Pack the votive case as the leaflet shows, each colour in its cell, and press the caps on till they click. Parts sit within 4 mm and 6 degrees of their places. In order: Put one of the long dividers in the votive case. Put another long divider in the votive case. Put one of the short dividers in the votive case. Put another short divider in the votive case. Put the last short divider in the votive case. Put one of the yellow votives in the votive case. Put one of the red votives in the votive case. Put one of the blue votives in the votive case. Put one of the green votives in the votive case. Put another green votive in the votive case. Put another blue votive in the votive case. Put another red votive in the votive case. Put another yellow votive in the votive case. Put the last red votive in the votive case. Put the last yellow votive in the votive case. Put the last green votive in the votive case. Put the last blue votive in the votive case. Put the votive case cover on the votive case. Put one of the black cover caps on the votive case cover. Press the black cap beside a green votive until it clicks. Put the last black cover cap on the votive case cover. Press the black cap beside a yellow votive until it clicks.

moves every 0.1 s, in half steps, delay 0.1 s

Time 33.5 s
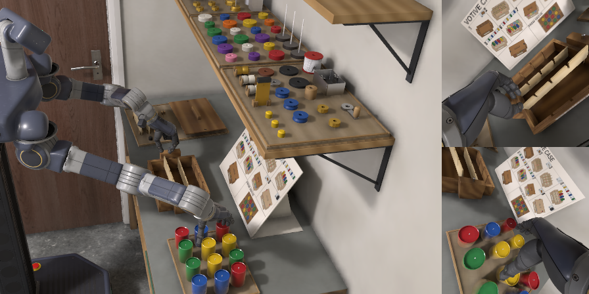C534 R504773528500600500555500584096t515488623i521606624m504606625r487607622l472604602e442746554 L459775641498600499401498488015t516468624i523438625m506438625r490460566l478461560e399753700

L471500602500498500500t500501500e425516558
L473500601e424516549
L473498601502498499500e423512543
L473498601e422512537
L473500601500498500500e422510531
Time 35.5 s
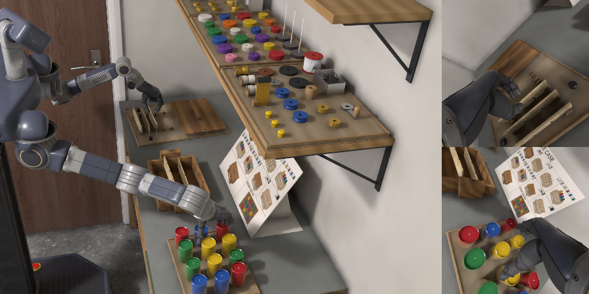C534 R504773528500600500555500584096t515488623i521606624m504606625r487607622l472604602e442746554 L437785728499600500401499483017t515469624i523437625m506438625r490460566l478461560e340764720

hold
hold
L499498498
hold
L499498498
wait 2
L499508498499498498500
L499518498
L499524498
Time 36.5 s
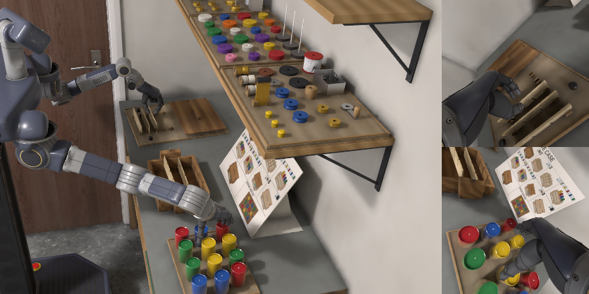C534 R504773528500600500555500584096t515488623i521606624m504606625r487607622l472604602e442746554 L437786728500600500402500482017t515469624i523437625m506438625r490460566l478461560e340764719

L497526499
L497526499
L499524498
L499514498
hold
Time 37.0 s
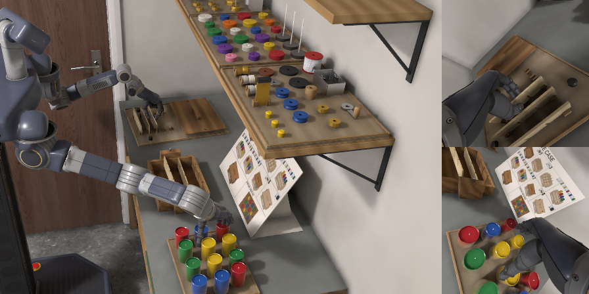C534 R504773528500600500555500584096t515488623i521606624m504606625r487607622l472604602e442746554 L437793728500600499402500482017t515469624i523437625m506438625r490460566l478461560e339768716

L497498499
hold
Lt500494500i498503500m499504500
Lt501488498i498507498m499506498
Lt501488498m499506498
Lt502487496i499507497m499507497
Lt502487495i499507497
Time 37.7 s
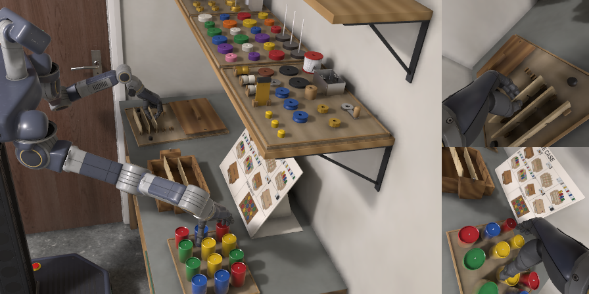C534 R504773528500600500555500584096t515488623i521606624m504606625r487607622l472604602e442746554 L437793728500600500402500482002t516460623i521443624m505443623r490460566l478461560e339768716

Lt502485494m500506498
Lm500506497
hold
Lm500507496
hold
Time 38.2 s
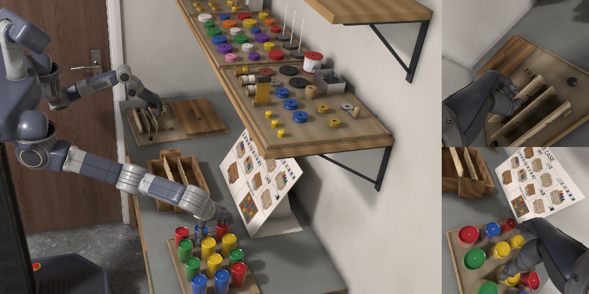C534 R504773528500600500555500584096t515488623i521606624m504606625r487607622l472604602e442746554 L437793728500600500402500482000t517458623i521443623m504446622r490460566l478461560e339768716

hold
L497476499
L497450499
L497440499e512466525
L499442498e512466525
L501444493e515468522
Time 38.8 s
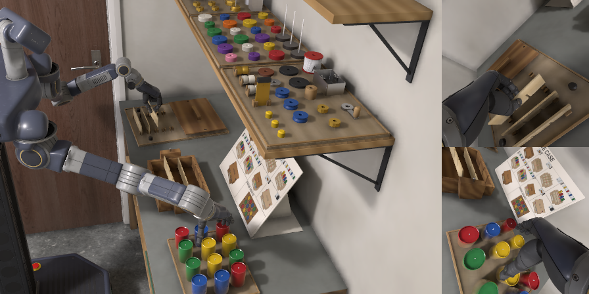C534 R504773528500600500555500584096t515488623i521606624m504606625r487607622l472604602e442746554 L437783728500600500402500482000t517458623i521443623m504446622r490460566l478461560e340764719

L503446483
L509452467500506500500
L514458449500512500500
L519468429501522502500
L525480413501532502500e542484509
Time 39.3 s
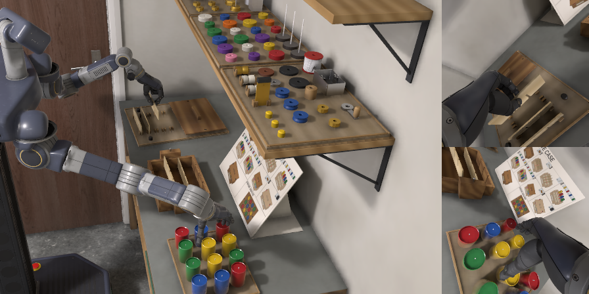C534 R504773528500600500555500584096t515488623i521606624m504606625r487607622l472604602e442746554 L440770719500600500401500489000t517458623i521443623m504446622r490460566l478461560e345757724

L527490403500538500500e545486505
L526496401500538500500
L527498403501538502500
L527498403501538502500
L527498403500538500500e559488490
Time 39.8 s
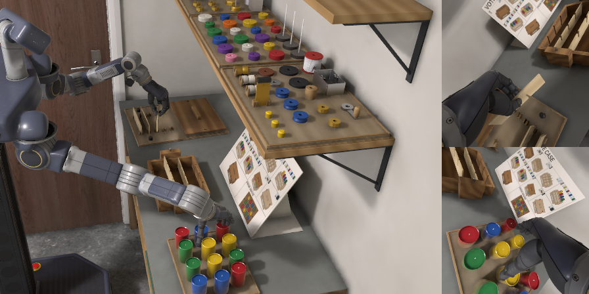C534 R504773528500600500555500584096t515488623i521606624m504606625r487607622l472604602e442747554 L448769693498600501403498524000t517458623i521443623m504446622r490460566l478461560e358754724

L527500403500538500500e562486486
L527500403500538500500e567488482
L527498403500538500500e571488477
L527498403500538500500e571486473
L527498403500538500500e570484467
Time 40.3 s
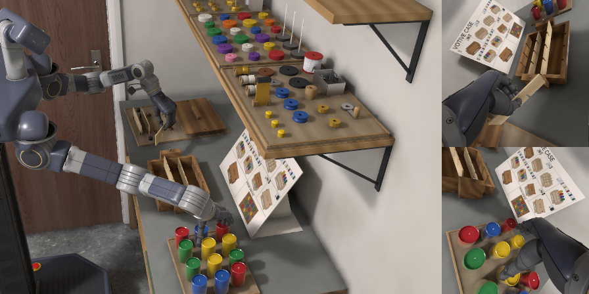C534 R504774528500600500555500584096t515488623i521606624m504606625r487607622l472604602e442747554 L456769667498600502418497557000t517458623i521443623m504446622r490460566l478461560e376750720

L527498403500538500500
L525500404500536500500
L525498404500536500500
L527498403500538500500
L527498403500538500500e567476435
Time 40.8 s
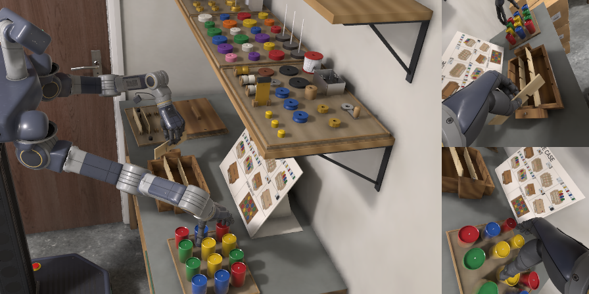C534 R504773528500600500555500584096t515488623i521606624m504606625r487607622l472604602e442747554 L464769640498600504443496582000t517458623i521443623m504446622r490460566l478461560e395746709

L528498405500538500500e562472431
L526498406500538500500e560474421
L525498404500538500500e555478410
L526498406500536500500e549472403
L522500412500534500500
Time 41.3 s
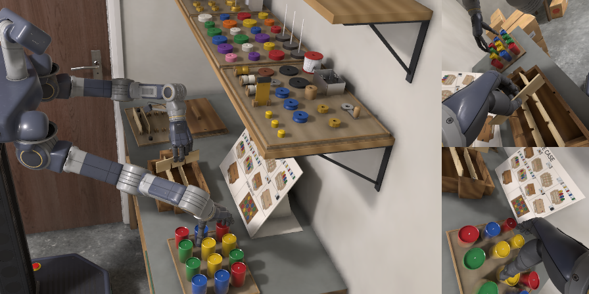C534 R504774528500600500555500584096t515488623i521606624m504606625r487607622l472604602e442747554 L472769614499600505476495597000t517458623i521443623m504446622r490460566l478461560e412739688

L513500447499522498500
L501498484
L498498505
hold
L499502503501500502500
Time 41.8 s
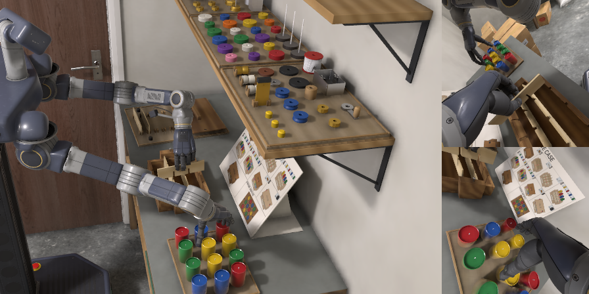C534 R504773528500600500555500584096t515488623i521606624m504606625r487607622l472604602e442747554 L475769604500600505489495599000t517458623i521443623m504446622r490460566l478461560e418736675

L499518503502506508500
L499536507500510513500
L497548508499508512500
L496546506
L496532502
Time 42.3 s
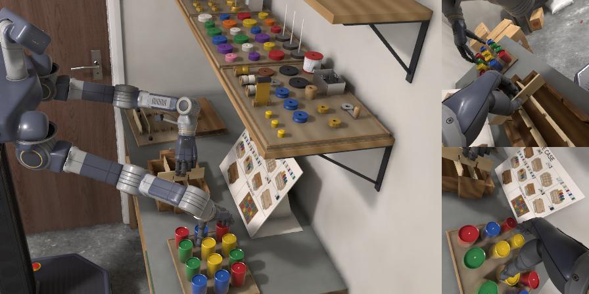C534 R504774528500600500555500583096t515488623i521606624m504606625r487607622l472604602e442747554 L475778605492600505495495600000t517458623i521443623m504446622r490460566l478461560e418739671

L498518501
L497512499
L498510501
hold
hold
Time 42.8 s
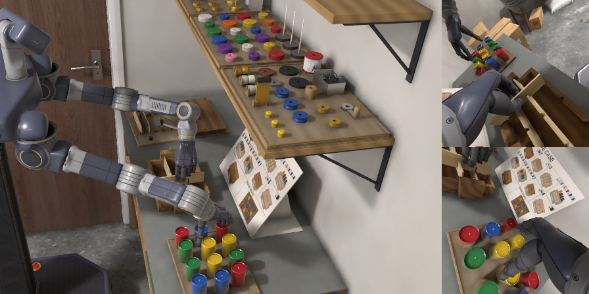C534 R504773528500600500555500584096t515488623i521606624m504606625r487607622l472604602e442747554 L475781605492600505495495600000t518458623i521443623m504447622r490460566l478461560e418740670

hold
L497522504499500498500
L497538504497500499500
L497544504496502502500
L498542501496502500500
L498538501m501505499e497512499
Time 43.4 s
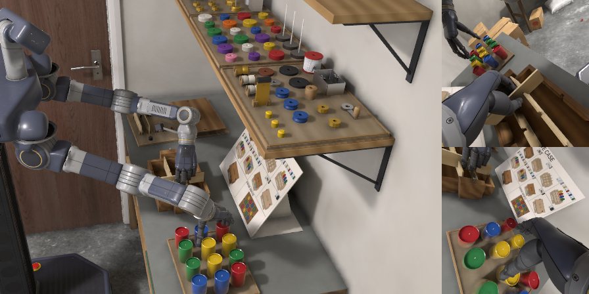C534 R504773528500600500555500584096t515488623i521606624m504606625r487607622l472604602e442747554 L475786605493600503495497600000t519459623i521444623m504448621r490460564l478461560e417743670

L497540504t499487495r500500503
Lm501504500
L498534501
Lm500506497
L497532504501498506500m500506496
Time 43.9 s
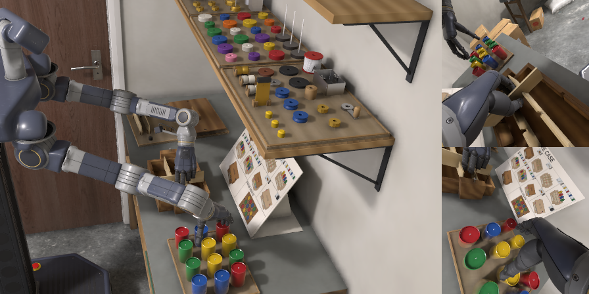C534 R503773528500600500555500584096t515488623i521606624m504606625r487607622l472604602e442747554 L475788605496600502496498600000t520461624i521446622m505450622r490459558l478461560e416744671

Lt499489496i500503499m500504497r500500503
Lt499496499i500501500m500501500r500500502
L497530504501498506500t500501500i500499500m500499501r500500502
L497506499498496505500t500502500i500498500m500497501
Lt500503500i500497500m500496501
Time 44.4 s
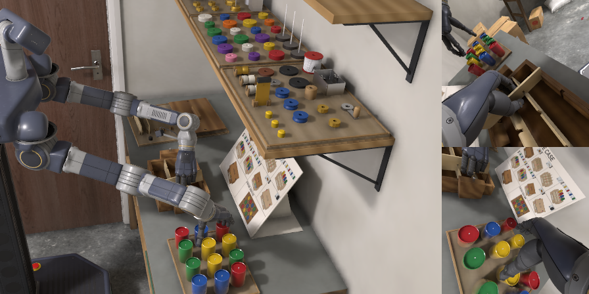C534 R504774528500600500555500583096t515488623i521606624m504606625r487607622l472604602e442747554 L476793605493600503495497600000t521463624i521445622m504450622r490459559l478461560e416746671

L494494501500498500500t500504499i500495500m500495500
L495492503499498498500t497508500i501491502m501489502r500500502
L497472504t496507500i502492502m501489502
L498448501i502495502m501491502
L498434501t497503500i502498501m501495501r500500502
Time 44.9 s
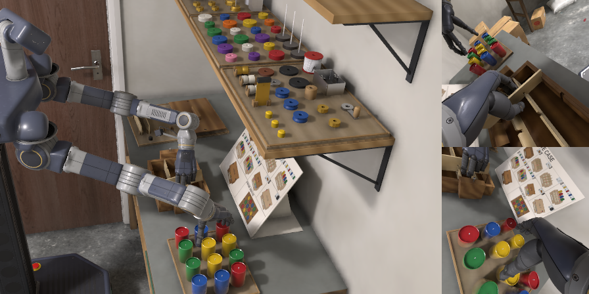C534 R504773528500600500555500584096t515488623i521606624m504606625r487607622l472604602e442747554 L475790605492600502493498600017t518470624i522436624m505439624r490459561l478461560e416745672

L496434502500498500500i501499501
L496446502501490497500m501499501r500500502
L499462503499482494500r500500502
L502478504498474490500e491502533
L504490503497470488500r500500502e489506536
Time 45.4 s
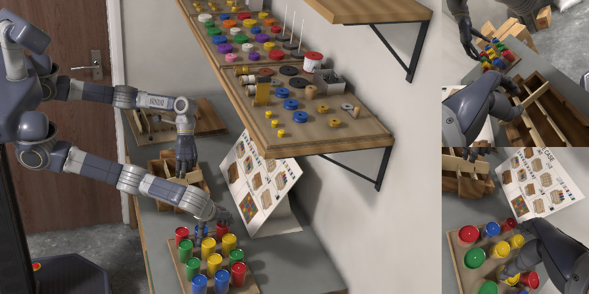C534 R504773528500600500555500584096t515488623i521606624m504606625r487607622l472604602e442747554 L476774605496600501483498599024t515473624i523434625m507434625r490459564l478461560e416740677

L501496502498480492500
hold
Lr500501501
hold
hold
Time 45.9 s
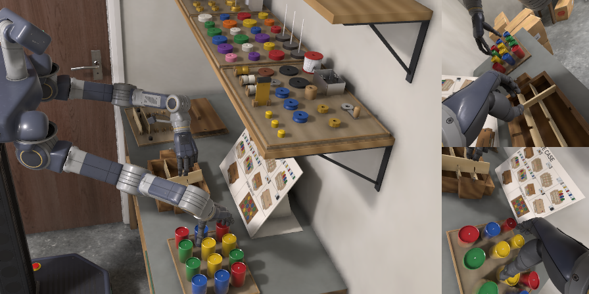C534 R504774528500600500555500584096t515488623i521606624m504606625r487607622l472604602e442747554 L477774605500600500472500596024t515473624i523434625m507434625r490459565l478461560e415741680

hold
L495500503
L494500505
hold
hold
L498498501
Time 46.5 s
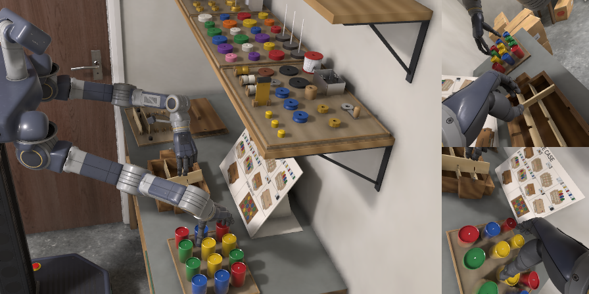C534 R504773528500600500555500584096t515488623i521606624m504606625r487607622l472604602e442747554 L476774606500600500472500596024t515473624i523434625m507434625r490460566l478461560e415741680

hold
L496504502497506499500t500497501i500503500m500503500
L493512503496516500500
L490520507493522499500t499500500i501500500m500501500
L489522505493524499500t500495499i500503500m500504499l501500499
L491518504495518498500t500498500i500501500m500501500l501500500
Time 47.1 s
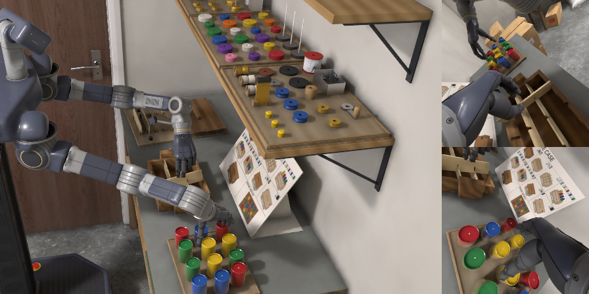C534 R504774528500600500555500584096t515488623i521606624m504606625r487607622l472604602e442747554 L475777606500600496484504599020t515471624i524436625m507436625r490460566l478461560e414743680

L495506503497510499500
hold
Lm500499500
hold
L498504501
L497514499
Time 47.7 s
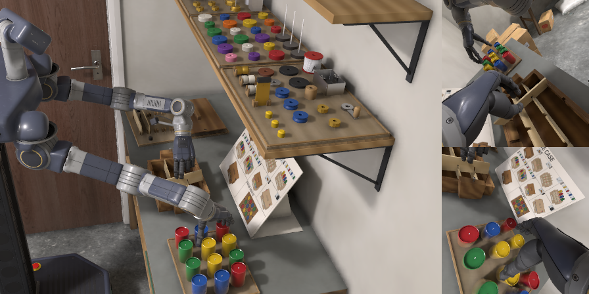C534 R504774528500600500555500584096t515488623i521606624m504606625r487607622l472604602e442747554 L475779607501600494490506599016t515469625i524437625m507437625r490460566l479461560e414745679

L497522499
L497522499
L497522499
L497522499
L497516499
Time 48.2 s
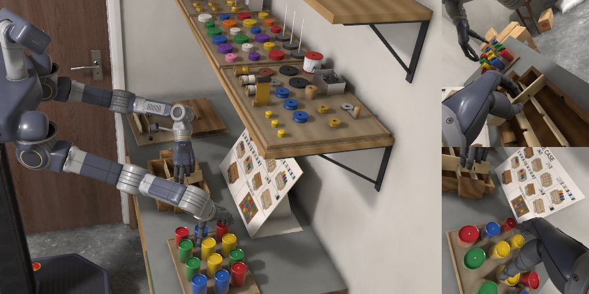C534 R504774528500600500555500584096t515488623i521606624m504606625r487607622l472604602e442747554 L475785606500600495490505599016t515469625i524437625m507437625r490460566l479461560e413748678

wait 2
L496498502
hold
Lt501487498i498507498m498506498
hold
Lt501487497i498507498m499506498
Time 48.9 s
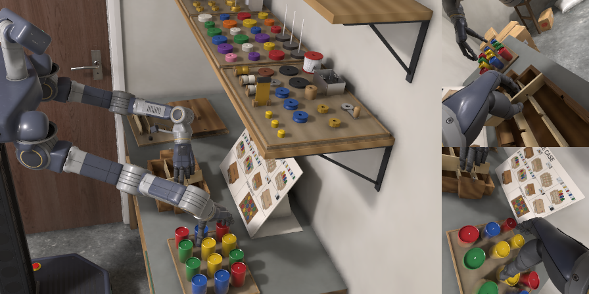C534 R504774528500600500555500584096t515488623i521606624m504606625r487607622l472604602e442747554 L475786606500600495490505599013t515467624i523439625m506438625r490460566l479461560e413749678

Lt502486495i499507497m499506498
Lt502484494m500506498
Lt502486494m500506497
Lm500506497
Li499508497m500507496
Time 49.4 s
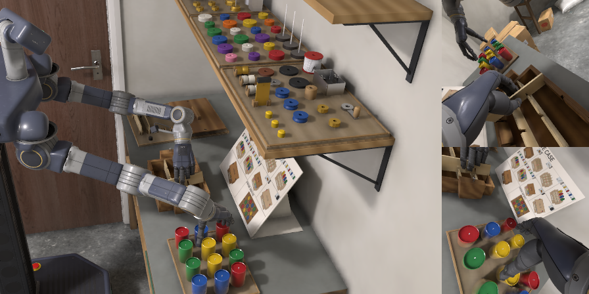C534 R504774528500600500555500584096t515488623i521606624m504606625r487607622l472604602e442747554 L475786606500600495490505599000t516457623i522442624m504445623r490460566l479461560e413749678

hold
hold
L496488502
L496476502
L497470504
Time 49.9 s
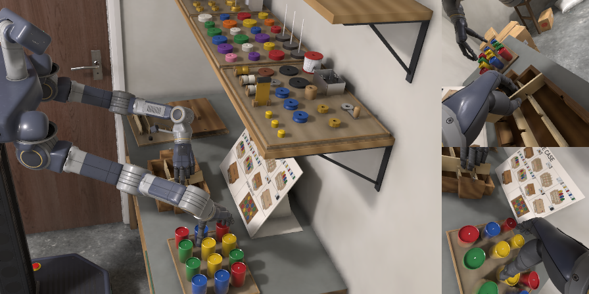C534 R504774528500600500555500584096t515488623i521606624m504606625r487607622l472604602e442747554 L475786606500600495490505599000t516457623i521442624m504445622r490460566l479461560e413748678

L497472504e506480504
L498472501
L498474501
L496482502
hold
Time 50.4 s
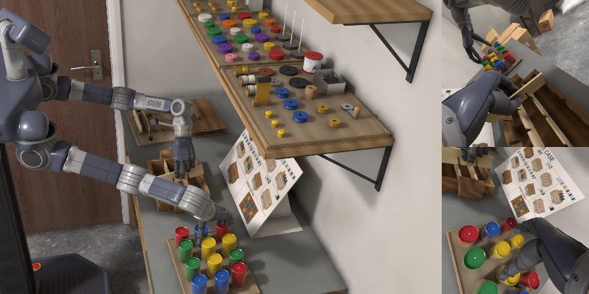C534 R504774528500600500555500584096t515488623i521606624m504606625r487607622l472604602e442747554 L475778606501600495490505599000t516457623i521442624m504445622r490460566l479461560e414744679

hold
hold
L500498500502500510500
L504498498508502521500
L505496496509502524500
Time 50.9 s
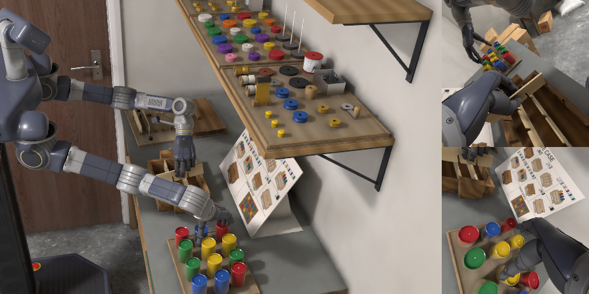C534 R504773528500600500555500584096t515488623i521606624m504606625r487607622l472604602e442747554 L475778606495600496490504599000t516457623i521442624m504445622r490460566l479461560e415743678

L505498496507502523500
hold
L496496502502500504500
hold
L496498502
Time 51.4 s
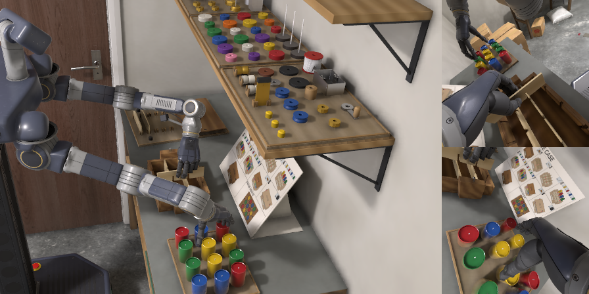C534 R504774528500600500555500584096t515488623i521606624m504606625r487607622l472604602e442747554 L475777605482598501492498600000t516457623i521442624m504445622r490460566l479461560e419737668

hold
L498496501
hold
L497514504
L495534504
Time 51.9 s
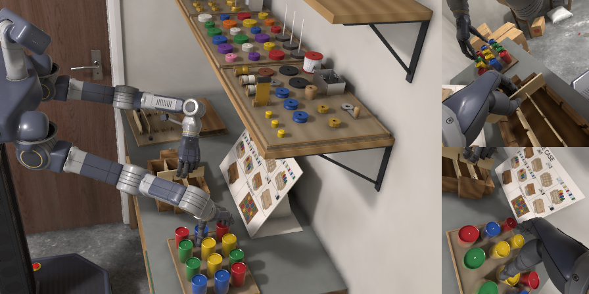C534 R504774528500600500555500583096t515488623i521606624m504606625r487607622l472604602e442747554 L476777605482598501492498600000t516457623i521442624m504445622r490460566l479461560e419737667

L496532502
L497520499
L497512499
L496508502
L496504502
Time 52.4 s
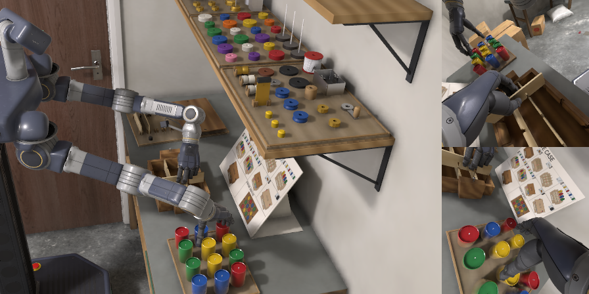C534 R504774528500600500555500584096t515488623i521606624m504606625r487607622l472604602e442747554 L476784605482598501491498600000t516457623i521442624m504445622r490460566l479461560e418740667

hold
hold
hold
L496484502
L496474502
L498478501
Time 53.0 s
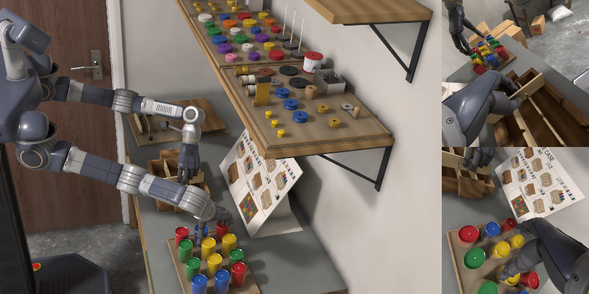C534 R504774528500600500555500584096t515488623i521606624m504606625r487607622l472604602e442747554 L476784605482598501491498600000t516457623i521442624m504445622r490460566l479461560e418740667

hold
hold
hold
L494506505492500497500
L493514508485502496500
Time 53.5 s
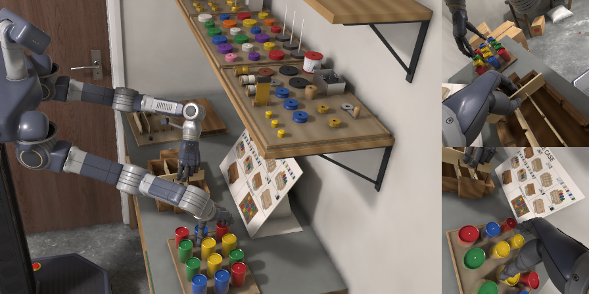C534 R504774528500600500555500584096t515488623i521606624m504606625r487607622l472604602e442747554 L476781605482598500492498600000t516457623i521442624m504445622r490460566l479461560e419739667

L496516506488502497500
L499514498496500500500
L498512496
L496508500
L495504503
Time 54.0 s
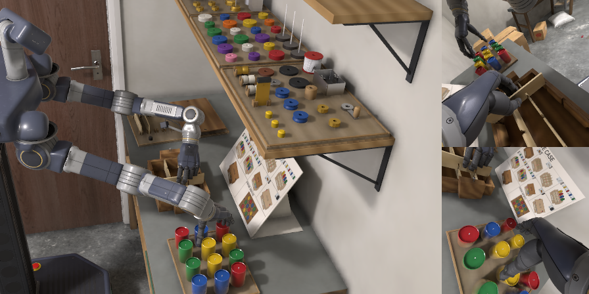C534 R504774528500600500555500584096t515488623i521606624m504606625r487607622l472604602e442747554 L476785605483598494492505600000t516457623i521442624m504445622r490460566l479461560e417743669

L497500504
hold
hold
L496516500499500498500
L496532500e494510501
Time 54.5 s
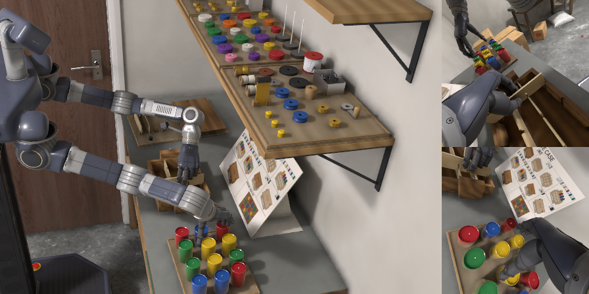C534 R504774528500600500555500584096t515488623i521606624m504606625r487607622l472604602e442747554 L476787605484598493492505600000t517457623i521442624m504445622r490460566l479461560e417744669

L496540502501498497500e495512503
L496538502500498496500
L496528502
L498518501
hold
